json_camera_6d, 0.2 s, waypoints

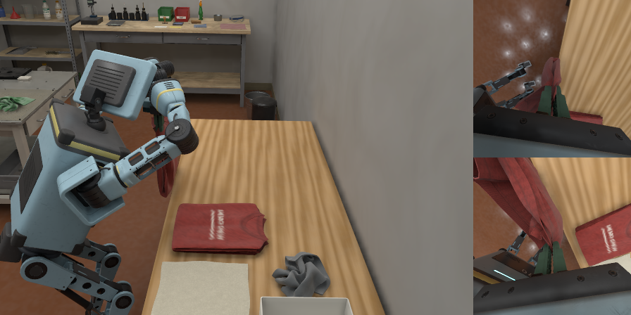R -314 -120 1643, -3 87 49, 97 14 -18, 6. L -317 -194 1826, -2 87 49, 100 4 -3, 6. Base. Camera 1041, 2 -87 -49
{"right": {"position": [-0.314, -0.120, 1.643], "rotation": [0.223, -0.470, 0.854, 0.974, 0.136, -0.180], "gripper": 0.006}, "left": {"position": [-0.317, -0.194, 1.826], "rotation": [0.046, -0.493, 0.869, 0.999, 0.041, -0.030], "gripper": 0.006}, "base": [0.000, 0.000, 0.000]}

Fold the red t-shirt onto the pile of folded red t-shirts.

{"right": {"position": [-0.314, -0.119, 1.642], "rotation": [0.222, -0.471, 0.854, 0.975, 0.135, -0.179], "gripper": 0.004}, "left": {"position": [-0.317, -0.195, 1.826], "rotation": [0.046, -0.494, 0.869, 0.999, 0.040, -0.030], "gripper": 0.005}, "base": [-0.046, -0.102, 0.002]}
